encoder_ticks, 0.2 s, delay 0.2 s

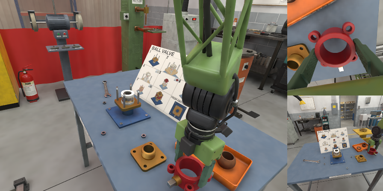R joints 14 36 116 0 27 16, 737 -173 67, 0 0 -100, -50 -87 0, 80. Torso joints 588. Base. Camera 395 -186 466, 79 39 -48, 46 -89 5
2211,2461,3373,2044,2357,2228,80,588,0,0,2048

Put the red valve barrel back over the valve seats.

2173,2416,3324,2045,2450,2264,70,588,0,0,2048
